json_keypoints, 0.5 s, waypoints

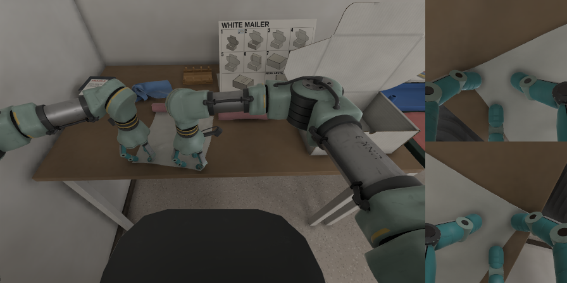R 451 69 16, 0 0 -100, -98 20 0, 38, tips 0 -26 147, 23 13 147, -25 14 147. L 477 240 15, 0 0 -100, 100 -5 0, 39, tips 0 27 147, 23 -13 146, -24 -14 146. Base. Head 0 50. Camera 102 2 538, 64 0 -77, 0 -100 0
{"right": {"points": [451.8, 69.7, 135.8, 480.1, 63.5, 15.8, 422.9, 75.3, 15.9], "thumb": [0.0, -26.1, 146.7], "index": [23.2, 13.4, 146.7], "middle": [-24.9, 14.3, 146.9]}, "left": {"points": [477.3, 239.3, 135.5, 506.5, 238.1, 15.5, 448.1, 241.0, 15.5], "thumb": [0.0, 26.6, 146.7], "index": [23.4, -13.4, 146.4], "middle": [-24.4, -14.2, 146.5]}, "base": [0.0, 0.0, 0.000], "head": [0.001, 0.873]}

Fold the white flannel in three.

{"right": {"points": [459.3, 72.0, 133.3, 479.0, 67.4, 13.3, 439.5, 75.2, 13.3], "thumb": [0.0, -16.4, 146.8], "index": [14.9, 8.8, 146.6], "middle": [-16.8, 9.6, 146.9]}, "left": {"points": [484.4, 235.4, 134.1, 505.9, 234.8, 14.2, 463.5, 237.3, 14.1], "thumb": [0.0, 17.0, 146.8], "index": [16.0, -9.8, 146.4], "middle": [-17.8, -10.3, 146.7]}, "base": [-0.1, 0.0, 0.000]}
